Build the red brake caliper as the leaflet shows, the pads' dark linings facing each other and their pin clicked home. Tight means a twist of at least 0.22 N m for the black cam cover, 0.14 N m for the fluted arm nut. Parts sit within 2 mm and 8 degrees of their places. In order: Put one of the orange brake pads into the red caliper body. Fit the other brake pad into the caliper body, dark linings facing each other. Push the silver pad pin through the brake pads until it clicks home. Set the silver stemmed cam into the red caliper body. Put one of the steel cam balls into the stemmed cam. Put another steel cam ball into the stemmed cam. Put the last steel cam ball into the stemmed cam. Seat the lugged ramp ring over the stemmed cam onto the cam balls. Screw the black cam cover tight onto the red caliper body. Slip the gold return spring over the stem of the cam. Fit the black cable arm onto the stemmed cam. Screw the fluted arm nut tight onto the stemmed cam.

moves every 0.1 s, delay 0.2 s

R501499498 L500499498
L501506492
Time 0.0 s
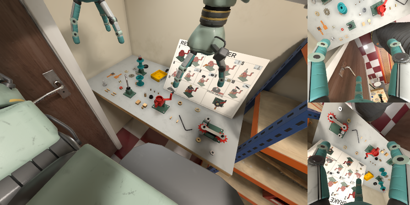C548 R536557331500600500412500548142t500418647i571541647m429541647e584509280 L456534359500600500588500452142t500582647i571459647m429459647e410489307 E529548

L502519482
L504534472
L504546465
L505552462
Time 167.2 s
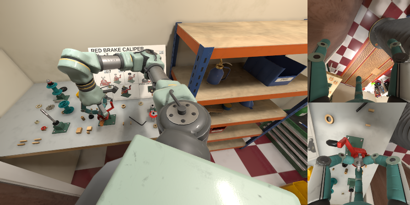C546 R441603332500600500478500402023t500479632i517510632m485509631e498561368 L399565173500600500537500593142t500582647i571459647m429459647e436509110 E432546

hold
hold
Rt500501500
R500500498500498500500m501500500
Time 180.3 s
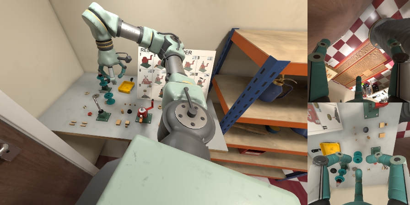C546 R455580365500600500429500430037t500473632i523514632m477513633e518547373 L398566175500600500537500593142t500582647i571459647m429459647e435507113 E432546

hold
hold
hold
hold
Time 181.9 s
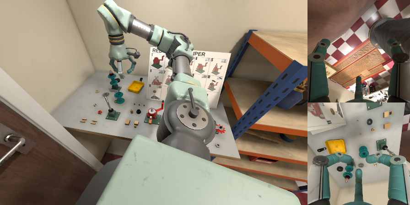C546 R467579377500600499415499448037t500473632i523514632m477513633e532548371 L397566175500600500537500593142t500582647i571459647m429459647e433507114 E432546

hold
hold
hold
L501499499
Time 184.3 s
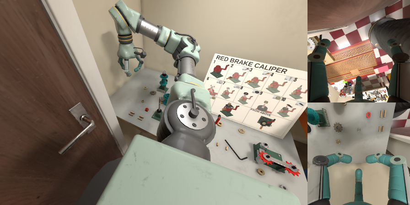C546 R472580381500600500411500454037t500473632i523514632m477513633e537548370 L398566175500600500537500593142t500582647i571459647m429459647e435508113 E432546

hold
hold
hold
hold
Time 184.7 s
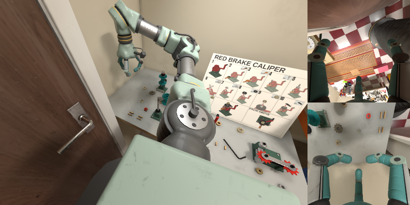C546 R470580381500600500411500454037t500473632i523514632m477513633e534548371 L397566175500600500537500593142t500582647i571459647m429459647e433507114 E432546

hold
Ri500500501
Rt500495505i505502505m495503505
Rt500479513i518510513m481511513
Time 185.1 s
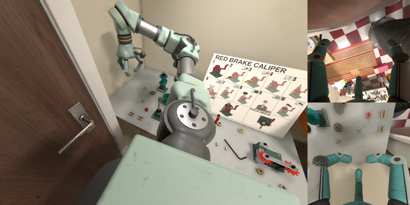C546 R471580381500600500411500454037t500473632i523514632m477513633e535548371 L397566175500600500537500593142t500582647i571459647m429459647e433507114 E432546

Rt500464515i535520515m464521515
R500499499t500457508i540523508m459523508
L501499499
Rt500481498i515509498m486508498
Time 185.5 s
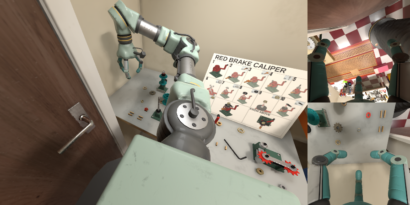C546 R471580381500600500411500454097t500445648i549528648m451529648e535548371 L397566175500600500537500593142t500582647i571459647m429459647e433507114 E432546

hold
hold
hold
R504501506500491500500t500504500i497498500m503499500
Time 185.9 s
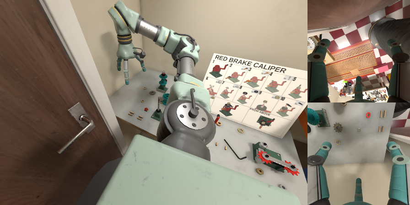C546 R471580381500600500411500454142t500419647i571541647m430540647e535548371 L397566175500600500537500593142t500582647i571459647m429459647e433507114 E432546

R508503513500481500500t500513500i490494500m510495500
R514506523500468500500i490494500
R518508529500459500500t500509499i491495499m508495499
R520510533500453500500t500506499i491495499m508495499
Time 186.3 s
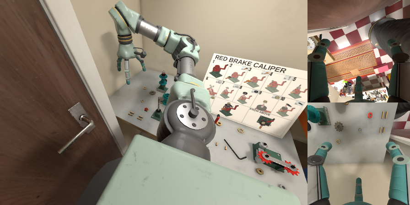C546 R471580383500600500415500448137t500424647i567538647m434538648e535548371 L397566175500600500537500593142t500582647i571459647m429459647e433507114 E432546

R521511535501450500500t500505500i491495500m509495500
R521511536501449500500t500505500i490494500m510494500
R521511536501448500500t500506500i490494500m510494500
R521511537501448500500t500507500i490494500m510494500
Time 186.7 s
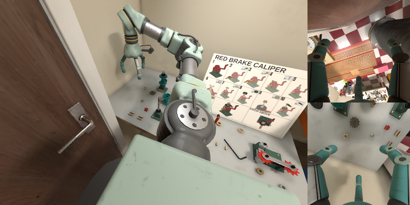C546 R477584392500600500447499415111t500435646i554531647m445532647e539549370 L397566175500600500537500593142t500582647i571459647m429459647e433507114 E432546

R521511537501448500500t500508500i490494500m510494500
R521511536501448500500t500508500i490494500m510494500
R521511536501448500500t500508500i490494500m510494500
R521510536501448500500t500508500i496498500m505497500
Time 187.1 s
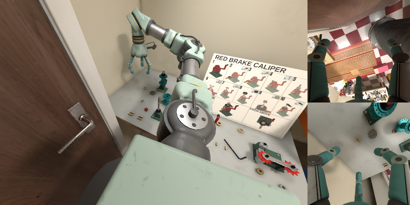C546 R483588404500600500500500400087t500443646i542524647m457525647e541550370 L397566175500600500537500593142t500582647i571459647m429459647e433507114 E432546

R521510536501448500500t500511500i495498500m505497500
R520510534501450500500t500512500
R518509531501454500500t500501500i496497499m504497499
R515507525501462500500t500502499i493495498m507496498
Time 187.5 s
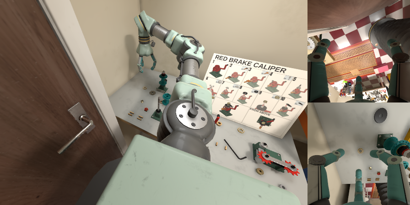C546 R490592417500600500559500419065t500457646i533520647m467519647e539550370 L397566175500600500537500593142t500582647i571459647m429459647e433507114 E432546

R511505519501471500500t500501500i499499500m502499500
R507502511501482500500t500506499i496498499m504498499
R504500505t500502501i503502501m497502501
Rt500502501
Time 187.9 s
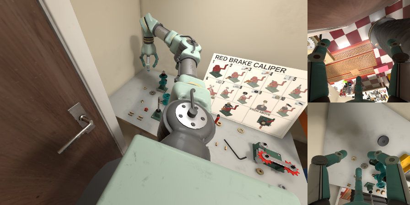C546 R494595425500600500584500446055t500460646i528516646m472516646e537550370 L397566175500600500537500593142t500582647i571459647m429459647e433507114 E432546

hold
Rt500501500
hold
R507495499500496500500
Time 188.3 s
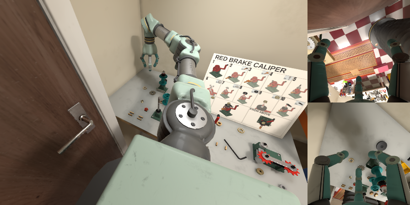C546 R495595426500600500588500453056t500463647i531518647m469518647e536550371 L397566175500600500537500593142t500582647i571459647m429459647e433507114 E432546

R519488499500487500500
R535492499500476500500
R549507499500466500500
R557525499500461500500
R558538500500460500500
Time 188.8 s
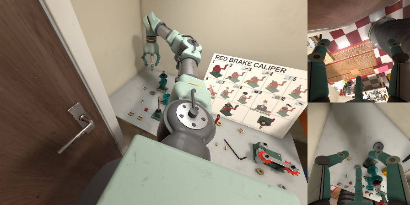C546 R501593427500600500594500467056t500463647i531518647m469518647e542550369 L397566175500600500537500593142t500582647i571459647m429459647e433507114 E432546

R547541499500467500500e532511488 Le499499501
R531540499500479500500
R515531498
hold
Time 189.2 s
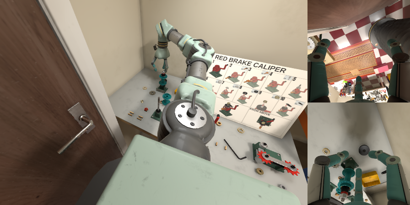C546 R516603427500600500600500503056t500463647i531518647m469518647e551552366 L397566175500600500537500593142t500582647i571459647m429459647e433507114 E432546

R502507499
R501501499
hold
hold
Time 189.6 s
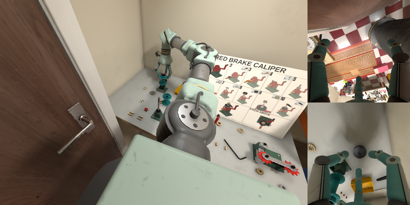C546 R520611427500600500599500512056t500463647i531518647m469518647e554554365 L397566175500600500537500593142t500582647i571459647m429459647e433507114 E432546

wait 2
R501507499
R502516500500499500500
R502523500
R502525500
